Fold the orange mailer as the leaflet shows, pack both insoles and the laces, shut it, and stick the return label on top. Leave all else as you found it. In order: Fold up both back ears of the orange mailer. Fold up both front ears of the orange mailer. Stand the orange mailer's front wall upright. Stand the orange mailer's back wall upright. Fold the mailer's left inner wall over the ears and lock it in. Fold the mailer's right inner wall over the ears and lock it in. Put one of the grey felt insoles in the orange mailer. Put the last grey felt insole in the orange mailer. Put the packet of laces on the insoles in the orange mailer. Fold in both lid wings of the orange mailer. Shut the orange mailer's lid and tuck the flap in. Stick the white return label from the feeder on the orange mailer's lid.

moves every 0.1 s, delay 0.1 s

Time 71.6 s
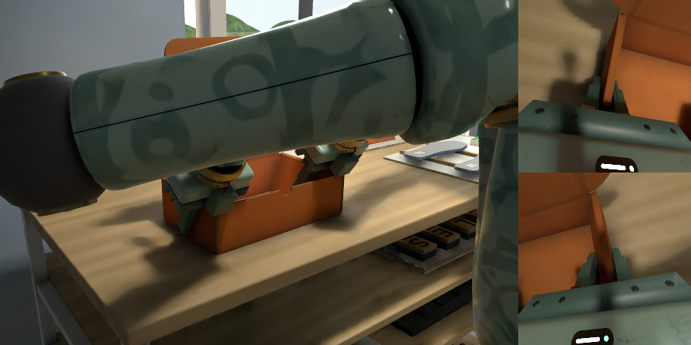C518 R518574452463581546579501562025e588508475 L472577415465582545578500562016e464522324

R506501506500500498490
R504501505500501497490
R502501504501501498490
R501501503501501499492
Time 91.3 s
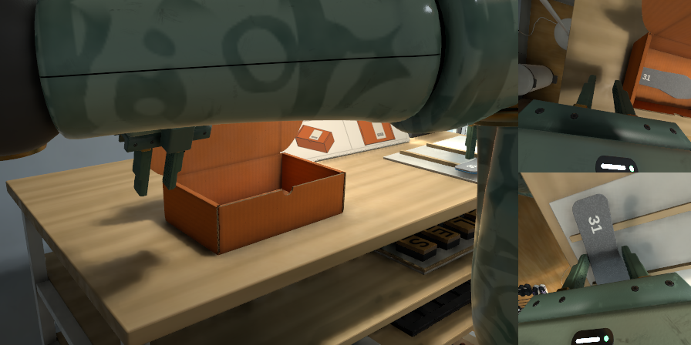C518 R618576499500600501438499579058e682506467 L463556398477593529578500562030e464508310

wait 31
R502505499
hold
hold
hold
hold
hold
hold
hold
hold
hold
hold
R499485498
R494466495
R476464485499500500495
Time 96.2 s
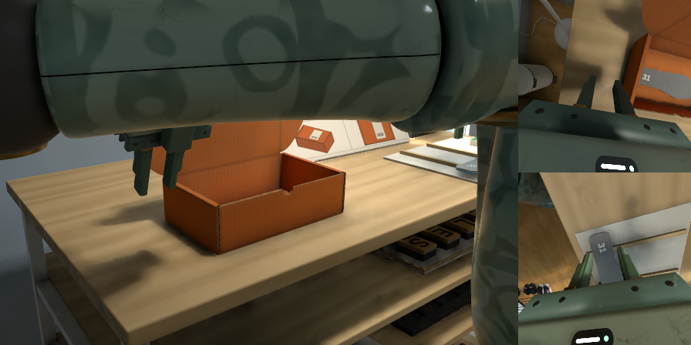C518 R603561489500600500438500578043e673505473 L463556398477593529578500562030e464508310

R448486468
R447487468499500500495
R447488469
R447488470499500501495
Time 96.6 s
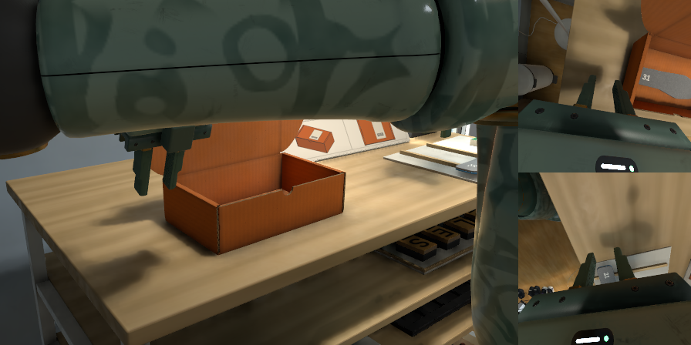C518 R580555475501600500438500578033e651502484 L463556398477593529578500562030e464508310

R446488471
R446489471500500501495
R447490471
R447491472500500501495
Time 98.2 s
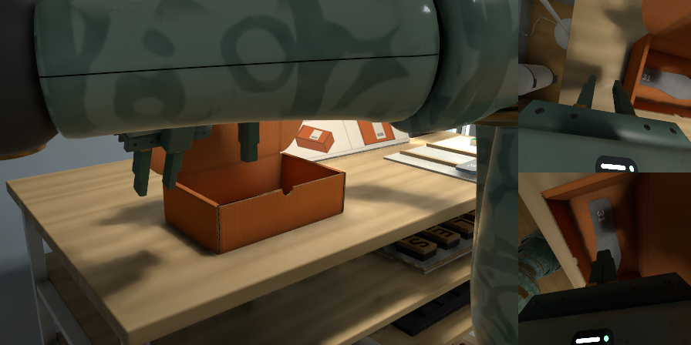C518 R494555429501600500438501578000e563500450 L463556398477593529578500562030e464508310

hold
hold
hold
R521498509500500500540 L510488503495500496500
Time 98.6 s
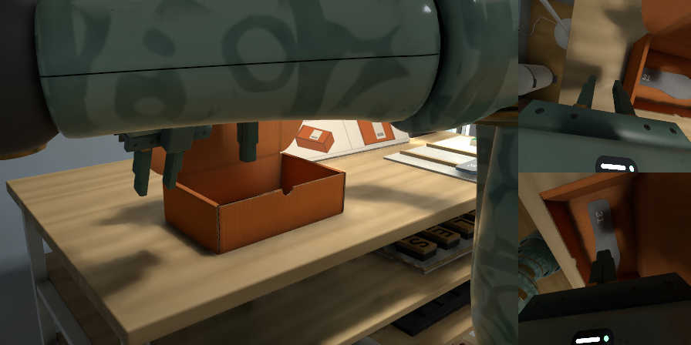C518 R494555430500600499438500578000e563501450 L463556398477593529578500562030e464508310

R542496518500500501540 L520476505489500491500
R555495524499500501540 L527469508484500489500
R559495525498500501540 L529467507483500488500
R561495525498500501539 L524471505486500489500
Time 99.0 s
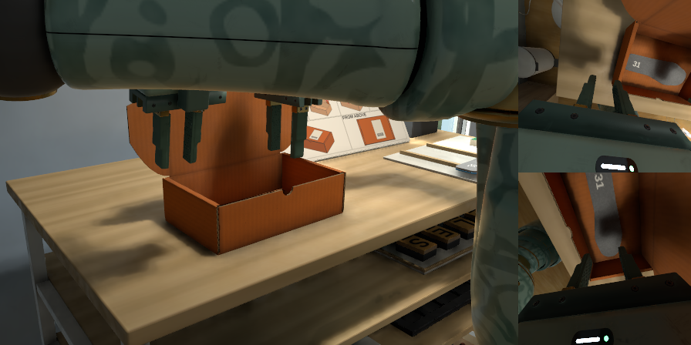C518 R512554438498600499438500578061e576499465 L472546400490599513578500562030e463502321

R561495525 L518478504490500492500
R561495526499500500500 L510488502494500496500
R561496527498500500500 L503496500
R559499529498500500500
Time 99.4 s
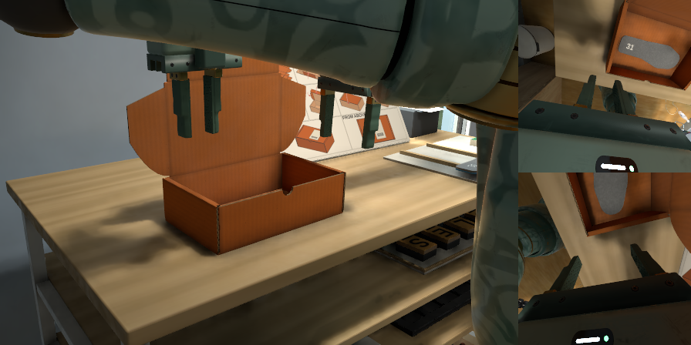C518 R538552450496600497438499578086e602497482 L478538402499600500578501562030e463493331

R558502532498500501500
R558504533498500502500
R557505534498500502500
R557505534498500501500
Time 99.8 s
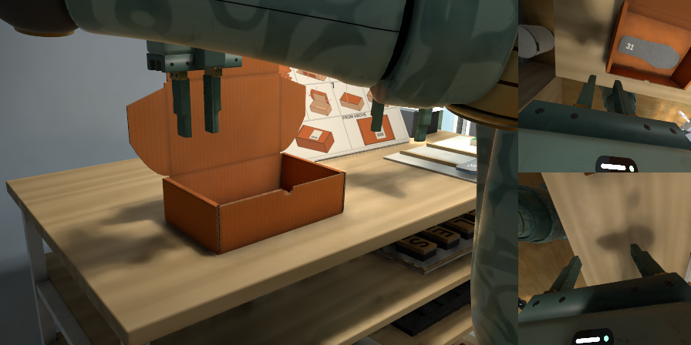C518 R566554466492599494438500578086e641502486 L478538402500600500578500562030e463493332

R557505534498500501500
R556505534498500502500
R557506535497500503500
R557507535497500504500
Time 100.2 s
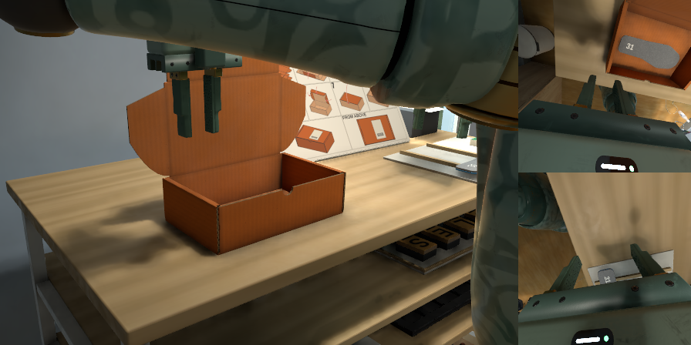C518 R587556479489599490438500578086e663504479 L478538402500600500578500562030e463493332

R556506534497500504500
R555506534497500504500
R552506532497500504500
R544505527498500503500
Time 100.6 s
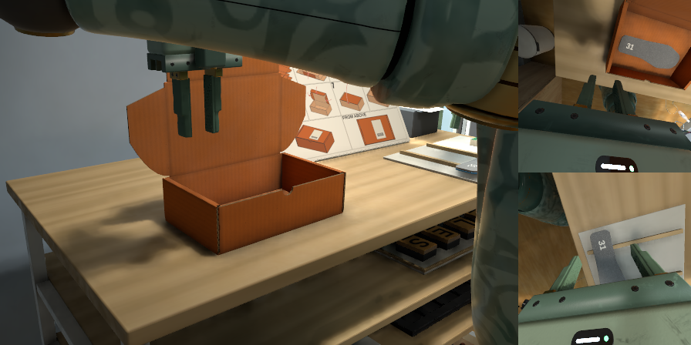C518 R611559495482597485438500578086e682504466 L478538402499600500578500562030e463493332

R533504520498500502500
R518502511499500501500
hold
hold
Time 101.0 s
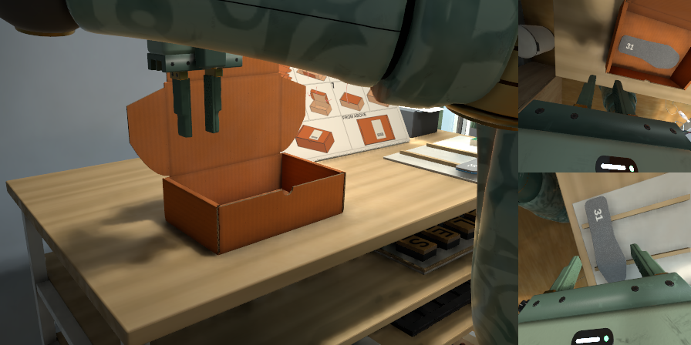C518 R623560502479596482437501578086e687503461 L478538402499600500578501562030e463493332

hold
hold
hold
R490514491500500500495
R481528483
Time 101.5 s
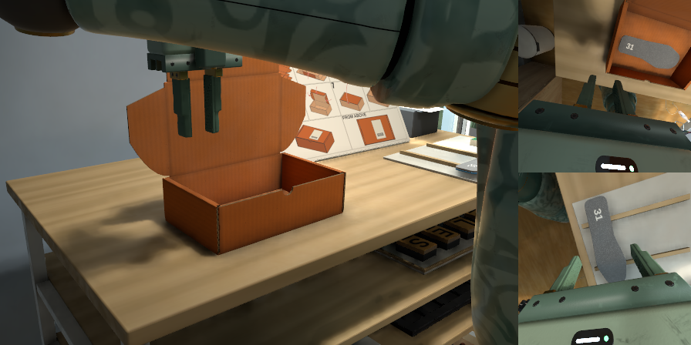C518 R623561502479596483438500578085e687504462 L478538402499600500578501562030e463492332

R483533484500500500496
R488531489
R493523494
R497513497
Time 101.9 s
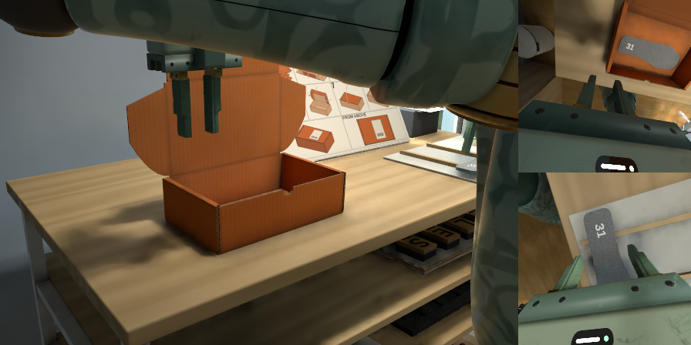C518 R616575495479596482437501578077e684505464 L478538402499600500578501562030e463493332

R499505499
hold
hold
R500499500500500500495
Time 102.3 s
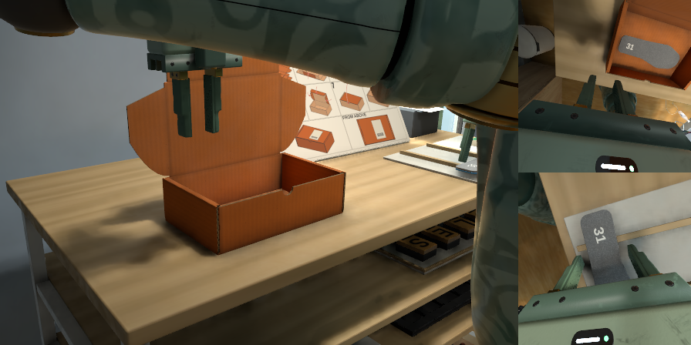C518 R615577495479596482438501578077e684505465 L478538402499600500578501562030e463493332

hold
R500499499500500500495
hold
R501500500501500500495
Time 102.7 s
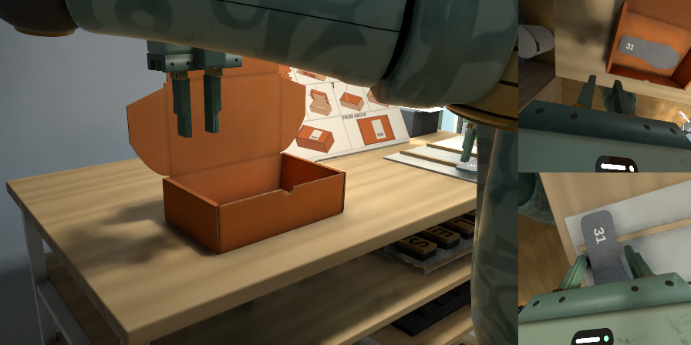C518 R615577495479596482438501578067e684505465 L478538402499600500578501562030e463493332

hold
R500500499500500500495
R500499499
R500499499500500500495
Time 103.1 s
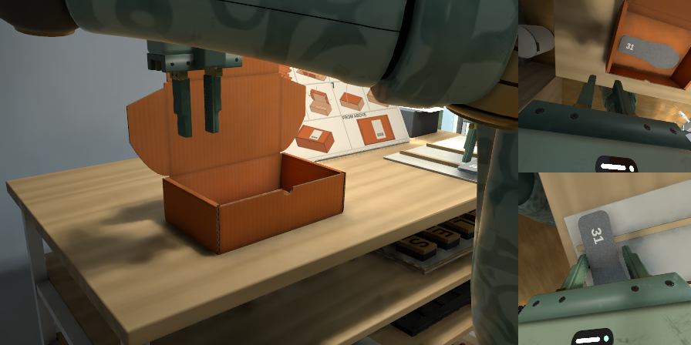C518 R615577495479596483438500578059e684505464 L478538402499600500578501562030e463493332

hold
hold
R500500500500500500495
hold
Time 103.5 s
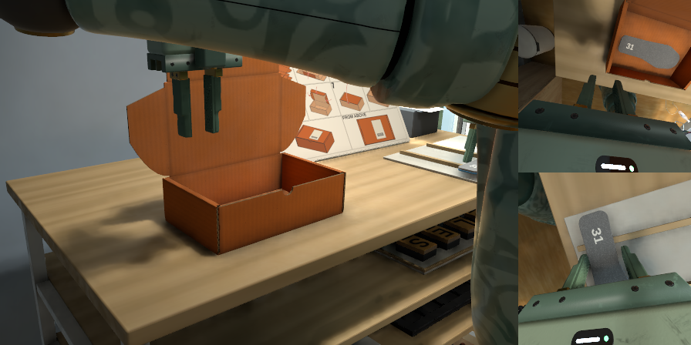C518 R615577495479596483438500578056e684505464 L478538402499600500578501562030e463493332

R500496500500500500505
R498479499500500500505
R493463495500500500505
R477465485499500500505
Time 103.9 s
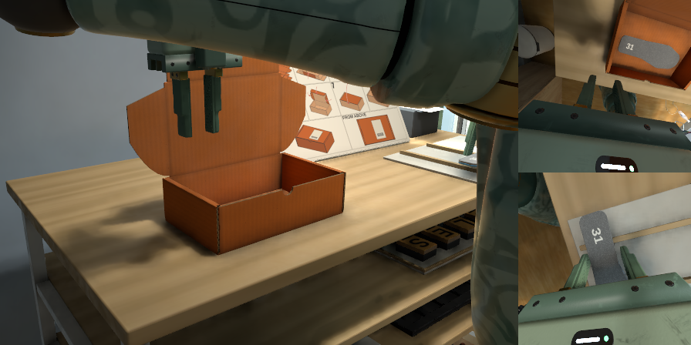C518 R614571495479596483438500578053e685505464 L478538402499600500578501562030e463493332

R459475475499500500505
R450483471
R448486470500500501505e471501524
R449487469e466498524
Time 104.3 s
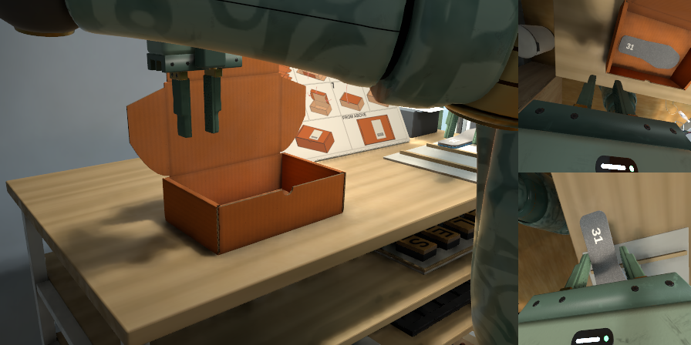C518 R596561484479596483438501578051e679506469 L478538402499600500578501562030e463493332

R449487469500500500505
R447488469499500500500
R446489469499500501505
R446489470
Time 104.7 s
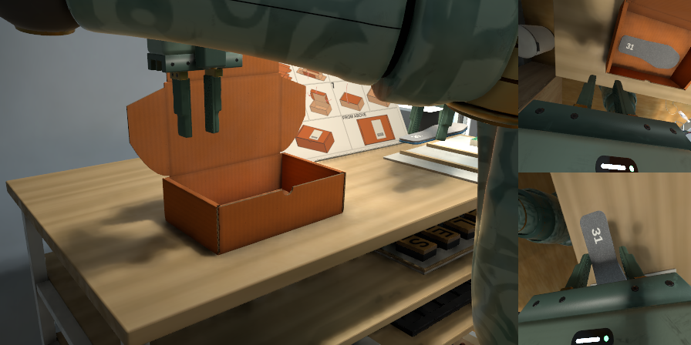C518 R571555468479596483438501578050e654505483 L478538402499600500578501562030e463492332

R446490471e441492514
R446490472500500501505
R446491472
R445492472
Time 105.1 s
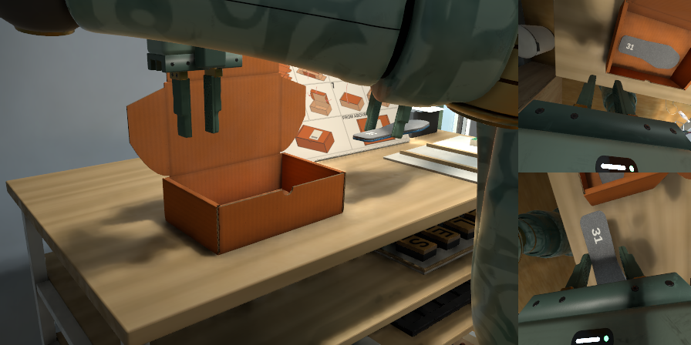C518 R547551455479596482438501578049e627501487 L478538402499600500578501562030e463492332

R445494472
R445499472
R445504473
R445506474
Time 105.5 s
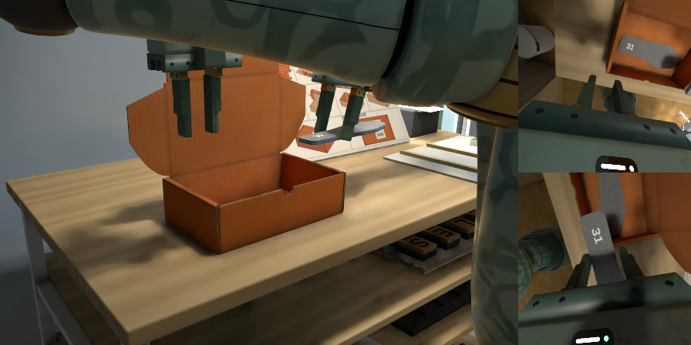C518 R526550444479596482438501578049e607500483 L478538402499600500578501562030e463492332

R445507475
R446507475
R449507476
R457505480
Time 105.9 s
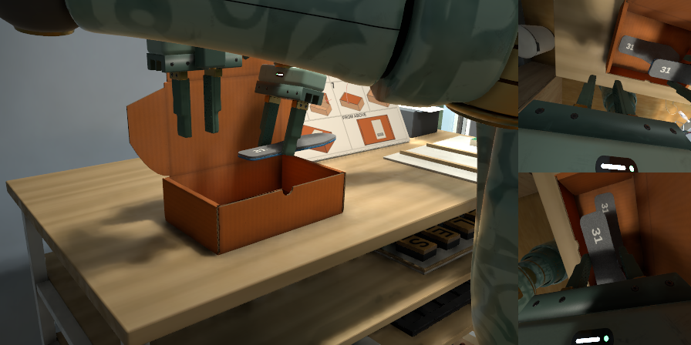C518 R502553432480596482437501578049e583502471 L478538402499600500578501562030e463492332

R468504485
R483502493
hold
R500500502
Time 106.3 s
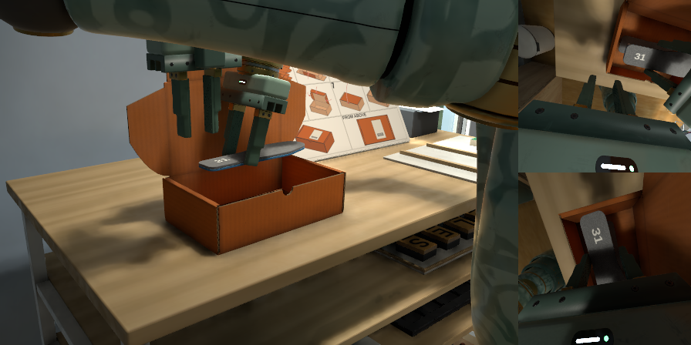C518 R490555426479596482438501578049e571503460 L478538402499600500578501562030e463492332

hold
hold
hold
R501521501
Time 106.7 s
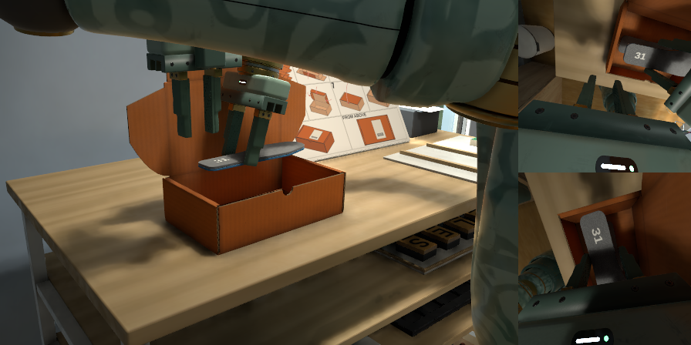C518 R490555427478596482438500578049e571504460 L478538402499600500578501562030e463492332

R501542501
R500546500500501500500
R501539500
R501526500
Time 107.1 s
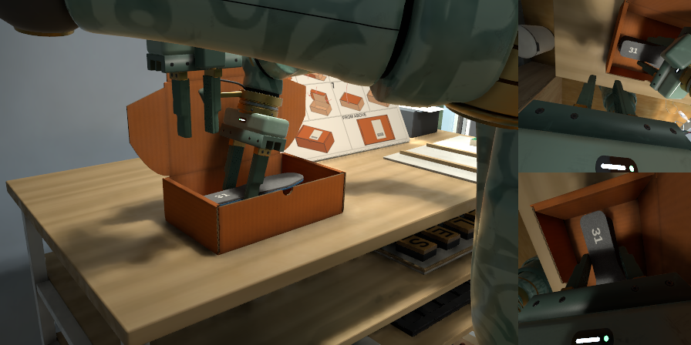C518 R490571427479596482438501579049e571512460 L478538402499600500578501562030e463492332

R501513500
R501505500
R501501499500500500516
hold
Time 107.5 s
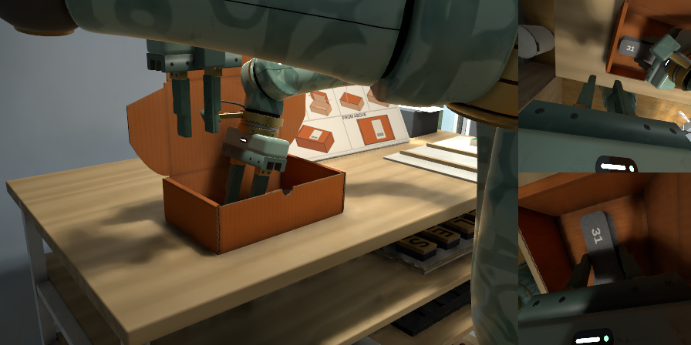C518 R490577427478596482438501579065e571517459 L478538402499600500578501562030e463492332

hold
R500500500
hold
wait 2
R501478499e499484503
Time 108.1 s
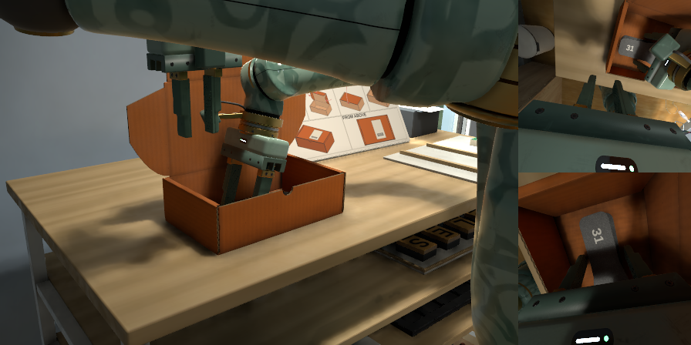C518 R490577427478596482438501579065e571517459 L478538402499600500578501562030e463492332

R503457500500500500512e501471507
R511448504500502500500
R521451509500504499500
R537467518500508498500
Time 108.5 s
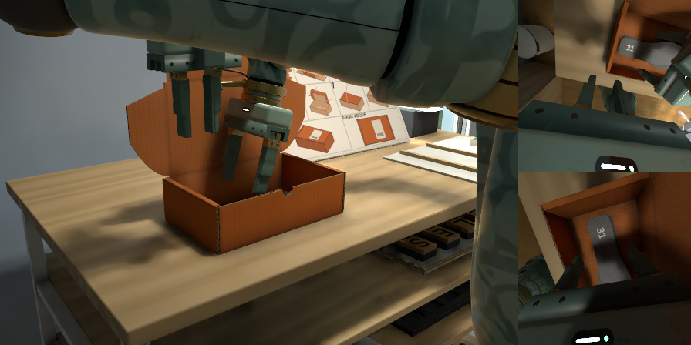C518 R492562427478596483439500580077e573507462 L478538402499600500578500562030e463492332

R551486526500511497500
R556495529500512496500
R557496529499513496500
R558496528499513496500
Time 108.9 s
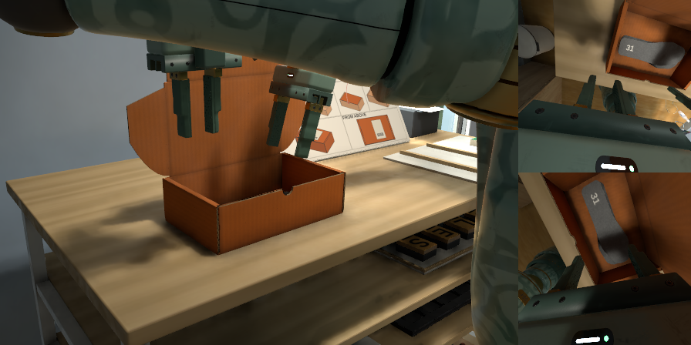C518 R512553438479597487452502588077e590499476 L478538402500600500578500562030e463493332

R559496529500513496500
R557497529500512496500
R556498529499512496500
R554498532499512496500
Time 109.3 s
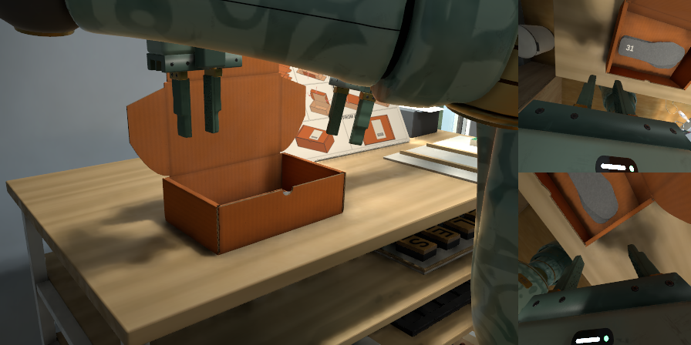C518 R540551453481598490472504596077e621495486 L478538402500600500578500562030e463492332

R553500535500512496500
R552503538500512497500
R552505540500512497500
R551505540500512496500
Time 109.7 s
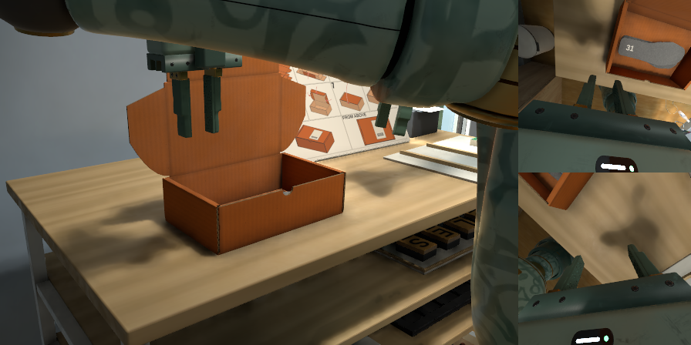C518 R560551467483598493488505599077e640496486 L478538402500600500578500562030e463492332

R549504540500512496500
R549505540500512496500
R550505539500511497500
R550505540500511497500
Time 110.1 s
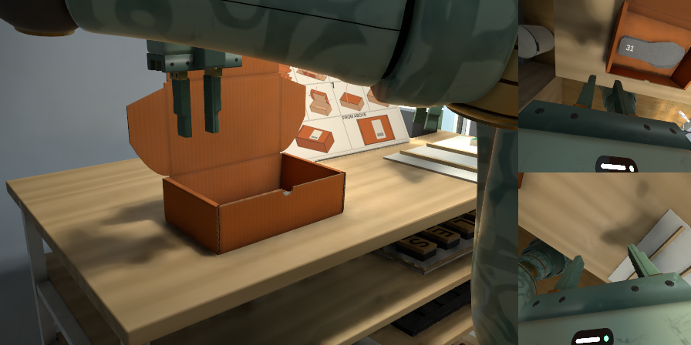C518 R581553484486599495507506600077e661499480 L478538402500600500578500562030e463492332

R549505541501512496500
R550505541501514496500
R551504541500515496500
R551504541500515496500
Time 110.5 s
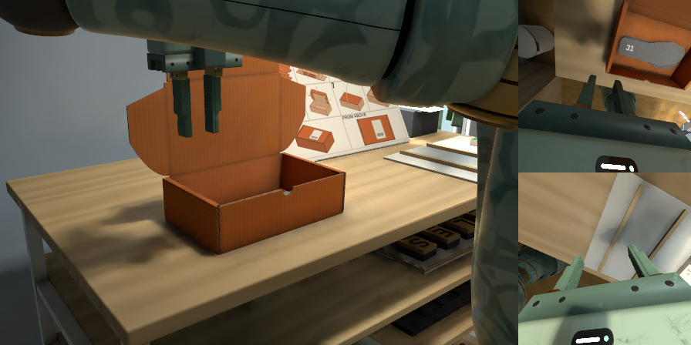C518 R602555502490599497525505597077e674502473 L478538402499600500578500562030e463492332

R549505541501515496500
R549505541501515496500
R549504541500515496500
R549504541500515496500
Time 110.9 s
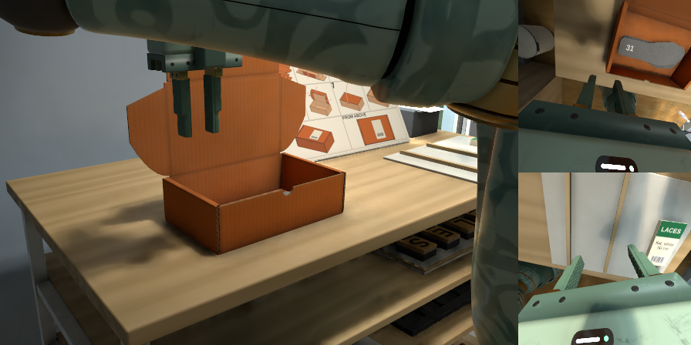C518 R623557520494600499547504588077e678503470 L478538402499600500578501562030e463492332

R547504539501515496500
R540504531501512496500
R529503523501509497500e492496507
R516501513501505498500
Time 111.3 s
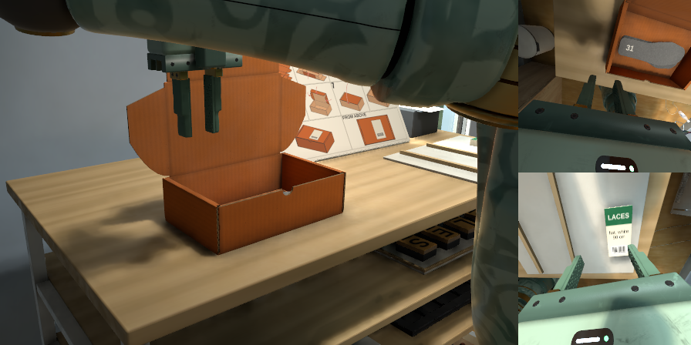C518 R642559537498600499564502577077e675504472 L478538402499600500578501562030e463492332

hold
R502500500
hold
R501503501500501500497
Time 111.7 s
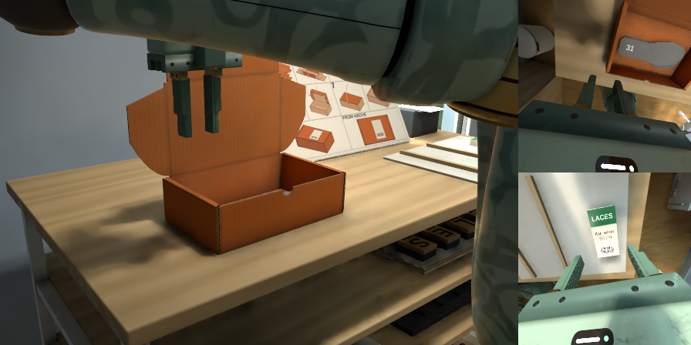C518 R646559540500600499567500574077e674503473 L478538402499600500578501562030e463492332

R498517504500504500500
R496531507500506500500
R497536505500504500497
R499533502501502500500
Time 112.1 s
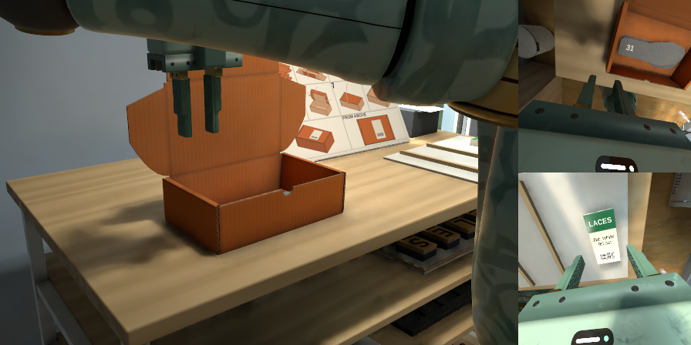C518 R645567542500600499571501570074e671504475 L478538402499600500578501562030e463492332

R500522500
R501512499
R500505500
R500501500
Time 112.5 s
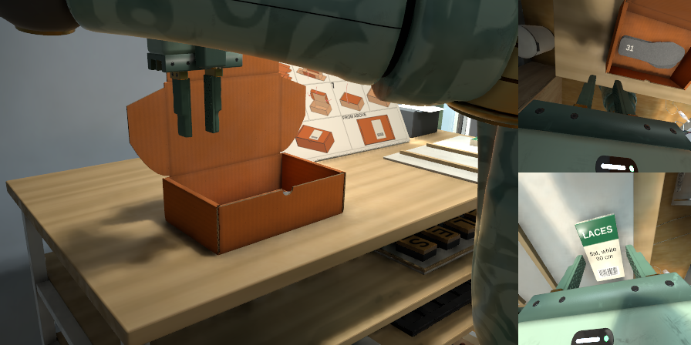C518 R645578542500600500572500569071e669507476 L478538402499600500578501562030e463492332

hold
R500499499500500500497
hold
R500500500500500500497
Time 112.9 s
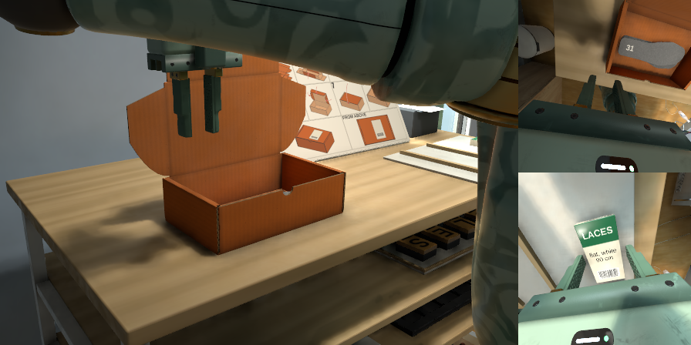C518 R645578542500600500572500569068e669507476 L478538402499600500578501562030e463492332

hold
R501499499500500500497
hold
R500499500500500500497
